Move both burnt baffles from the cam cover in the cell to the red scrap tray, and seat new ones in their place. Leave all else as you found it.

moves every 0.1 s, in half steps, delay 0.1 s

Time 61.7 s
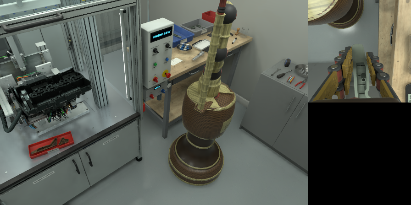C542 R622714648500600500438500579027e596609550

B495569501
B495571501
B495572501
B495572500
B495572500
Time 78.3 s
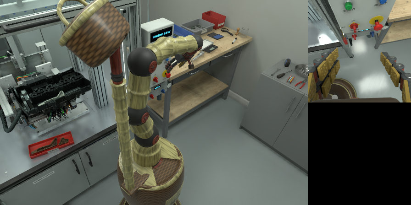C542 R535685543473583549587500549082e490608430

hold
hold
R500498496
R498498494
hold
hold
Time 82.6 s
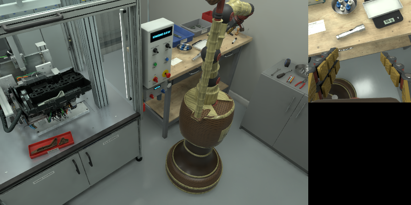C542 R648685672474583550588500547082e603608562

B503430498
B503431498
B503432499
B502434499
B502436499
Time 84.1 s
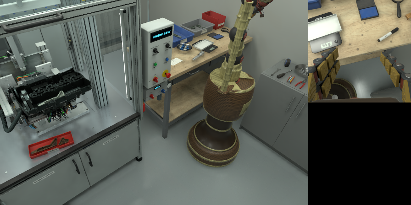C542 R708686738475583550589500546082e660608627

B501469499
B501472499
B501475500
B501479500
B500484500
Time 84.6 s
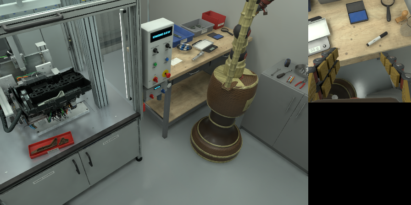C542 R718686749475583550589500545082e670608637

B500488500
B500491500
hold
hold
hold
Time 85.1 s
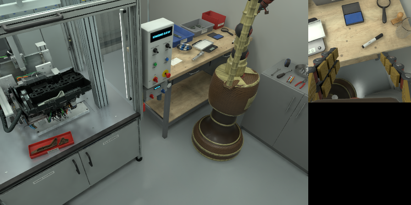C542 R722686752475583550589500545082e672608640

hold
hold
hold
R489500509498500498528
R474504522496498498500
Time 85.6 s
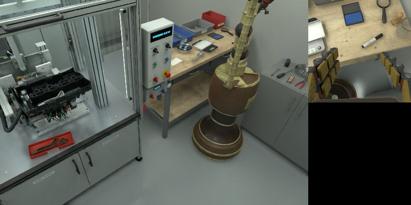C542 R722686752475583550589500545082e673608640

R449512542492496497500
R430518559490496495500
R415522576487494493500
R406524585485494493500
R402528587485494491500
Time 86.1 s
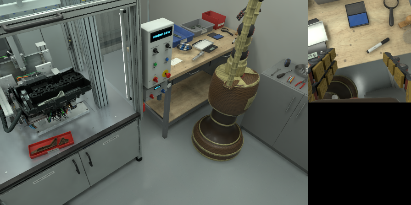C542 R706690766478588541587500548099e678607648

R402528589487494491500
R402526587487494493500
R402524587487494493500
R402524585485492493500
R400526585485492493500
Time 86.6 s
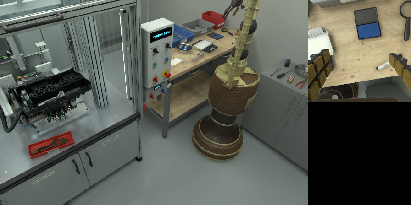C542 R683697787483594529585499552110e680609667

R400526587487494493500
R402526587487494491500
R402526587487494491500
R404526585487494491500
R411524579489494493500
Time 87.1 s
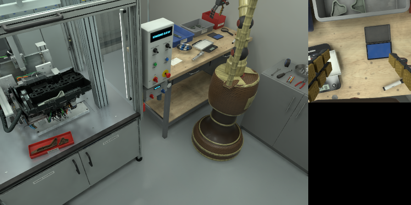C542 R656705813491599513582500558110e670623703

R421520570491494493500
R442514550494496496500
R462508533498498498500
R485500513500500500500
hold
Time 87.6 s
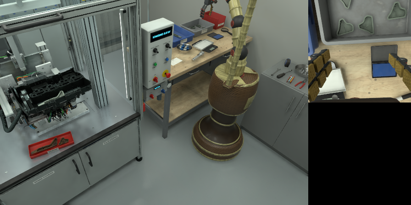C542 R640710827496600505580500560110e662636720

hold
hold
hold
B503499500
B510496500
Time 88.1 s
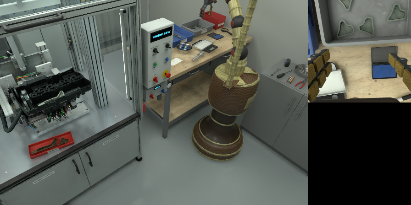C542 R640710827496600505580500560110e662636720

B519492500
B524490500
B525490499
B519493499
B510496500
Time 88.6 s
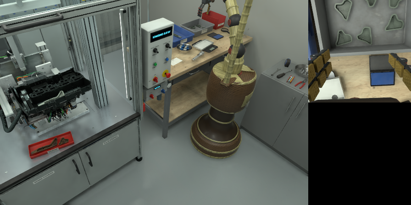C542 R635711838496600505580501560110e658636731

hold
hold
hold
R496504502
hold
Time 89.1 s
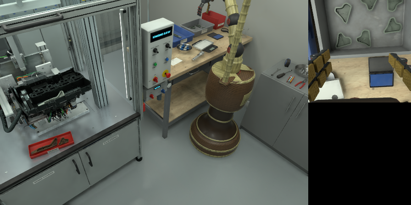C542 R635710838495600506580500560110e658636731

hold
hold
hold
hold
hold
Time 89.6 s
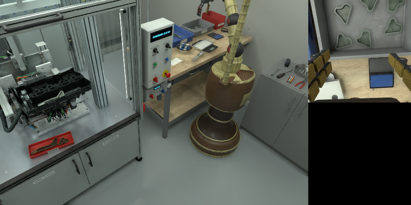C542 R635710838495600505580500560110e658635731

R494502500500492500472
R488510503500482500500
R479524510500468498500
R469534516498456498500
R459546521498442498500
